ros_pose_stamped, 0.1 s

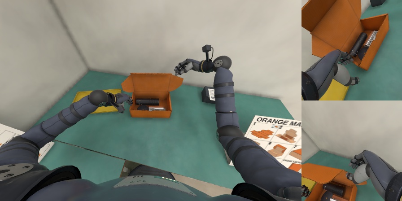R 646 -110 266, -4 77 -64, 100 6 0, 22, tips 15 26 124, 20 63 125, 4 64 125, -13 65 122, -28 65 110. L 466 185 110, 2 0 -100, -89 46 -2, 58, tips 15 -10 125, 21 -83 126, 4 -84 126, -12 -84 122, -26 -82 111. Base. Head 5 52. Camera 123 6 631, 62 5 -78, 8 -100 0
right_pose: {position: {x: 0.6458, y: -0.1101, z: 0.2664}, orientation: {x: -0.622, y: -0.658, z: -0.292, w: 0.307}}
right_gripper: {position: 0.0220}
right_thumb: {thumb_x: 0.0152, thumb_y: 0.0264, thumb_z: 0.1242}
right_index: {index_x: 0.0204, index_y: 0.0632, index_z: 0.1253}
right_middle: {middle_x: 0.0038, middle_y: 0.0635, middle_z: 0.1249}
right_ring: {ring_x: -0.0125, ring_y: 0.0651, ring_z: 0.1222}
right_little: {little_x: -0.0281, little_y: 0.0651, little_z: 0.1096}
left_pose: {position: {x: 0.4662, y: 0.1852, z: 0.1101}, orientation: {x: -0.518, y: 0.855, z: -0.005, w: 0.008}}
left_gripper: {position: 0.0577}
left_thumb: {thumb_x: 0.0149, thumb_y: -0.0105, thumb_z: 0.1246}
left_index: {index_x: 0.0213, index_y: -0.0827, index_z: 0.1255}
left_middle: {middle_x: 0.0042, middle_y: -0.0836, middle_z: 0.1255}
left_ring: {ring_x: -0.0124, ring_y: -0.0841, ring_z: 0.1218}
left_little: {little_x: -0.0265, little_y: -0.0824, little_z: 0.1109}
base: {forward: 0.0000, left: 0.0000, turn_left: 0.000}
head: {pan: 0.080, tilt: 0.902}

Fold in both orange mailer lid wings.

right_pose: {position: {x: 0.6577, y: -0.1272, z: 0.2692}, orientation: {x: -0.614, y: -0.676, z: -0.286, w: 0.292}}
right_gripper: {position: 0.0305}
right_thumb: {thumb_x: 0.0152, thumb_y: 0.0250, thumb_z: 0.1246}
right_index: {index_x: 0.0214, index_y: 0.0690, index_z: 0.1253}
right_middle: {middle_x: 0.0038, middle_y: 0.0692, middle_z: 0.1249}
right_ring: {ring_x: -0.0125, ring_y: 0.0691, ring_z: 0.1212}
right_little: {little_x: -0.0271, little_y: 0.0710, little_z: 0.1096}
left_pose: {position: {x: 0.4652, y: 0.1861, z: 0.1019}, orientation: {x: -0.518, y: 0.855, z: 0.006, w: 0.000}}
left_gripper: {position: 0.0591}
left_thumb: {thumb_x: 0.0150, thumb_y: -0.0097, thumb_z: 0.1245}
left_index: {index_x: 0.0217, index_y: -0.0862, index_z: 0.1258}
left_middle: {middle_x: 0.0042, middle_y: -0.0837, middle_z: 0.1255}
left_ring: {ring_x: -0.0124, ring_y: -0.0839, ring_z: 0.1218}
left_little: {little_x: -0.0275, little_y: -0.0855, little_z: 0.1097}
